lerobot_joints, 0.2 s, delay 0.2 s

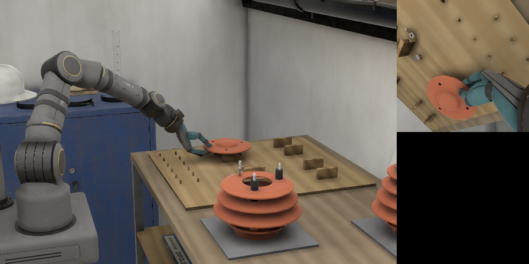R joints -72 39 -42 94 -17 22 -123, 568 264 64, 99 0 -13, -13 -5 -99, 0, tips 17 49 97, 21 58 107, 6 58 107. Torso joints 472. Base. Camera 40 -1458 628, 26 92 -28, 96 -28 -1
{"j1.pos": -72.0, "j2.pos": 39.1, "j3.pos": -42.3, "j4.pos": 94.2, "j5.pos": -17.0, "j6.pos": 21.9, "j7.pos": -122.7, "grip.pos": 0, "thumb_x.pos": 16.8, "thumb_y.pos": 48.6, "thumb_z.pos": 96.7, "index_x.pos": 21.3, "index_y.pos": 58.5, "index_z.pos": 106.7, "middle_x.pos": 5.6, "middle_y.pos": 57.8, "middle_z.pos": 106.6, "t1.pos": 471.7, "forward.pos": 0.0, "left.pos": 0.0, "turn_left.pos": 0.0}

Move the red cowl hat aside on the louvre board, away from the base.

{"j1.pos": -72.9, "j2.pos": 40.8, "j3.pos": -43.3, "j4.pos": 94.8, "j5.pos": -17.6, "j6.pos": 20.2, "j7.pos": -121.0, "grip.pos": 0, "thumb_x.pos": 18.8, "thumb_y.pos": 60.6, "thumb_z.pos": 87.7, "index_x.pos": 20.0, "index_y.pos": 51.2, "index_z.pos": 105.0, "middle_x.pos": 5.3, "middle_y.pos": 52.4, "middle_z.pos": 105.1, "t1.pos": 471.8, "forward.pos": 0.0, "left.pos": 0.0, "turn_left.pos": 0.0}
